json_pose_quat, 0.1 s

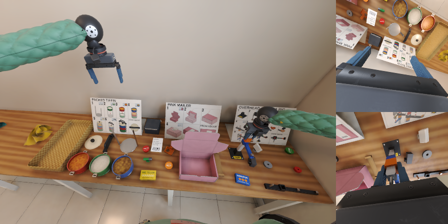R 557 -547 212, 1 0 -100, -14 -99 -1, 29. L 699 243 565, 0 0 -100, 0 100 0, 110. Base. Camera 145 -8 866, 72 -5 -69, -7 -100 0
{"right": {"position": [0.557, -0.547, 0.212], "rotation": [0.003, -0.997, 0.071, -0.004], "gripper": 0.029}, "left": {"position": [0.699, 0.243, 0.565], "rotation": [0.001, 0.001, -1.000, -0.001], "gripper": 0.110}, "base": [0.000, 0.000, 0.000]}

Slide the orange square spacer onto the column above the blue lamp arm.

{"right": {"position": [0.557, -0.547, 0.211], "gripper": 0.000}, "left": {"rotation": [0.002, 0.001, -1.000, -0.001]}}
